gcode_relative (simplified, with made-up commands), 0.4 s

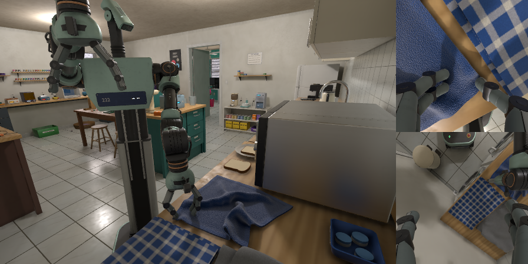R 622 12 1330, 0 0 -100, 0 100 0, 126, tips 0 -75 146, 12 74 147, -12 74 147. L 616 221 929, 8 5 -100, 12 -99 -4, 39, tips 0 29 145, 12 -27 146, -12 -28 146. Camera 1132 167 1347, -94 19 -29, 21 98 -3

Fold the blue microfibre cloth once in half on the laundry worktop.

T1 G91 G1 X0.2 Y0.2 Z-0.2
T2 G91 G1 X-0.6 Y5.5 Z0.6 A0.0 B0.0 C0.0 S26.9
T2 M100 (thumb) 0.0 -4.3 -0.2
T2 M100 (index) 0.0 6.4 0.0
T2 M100 (middle) 0.0 5.3 -0.1
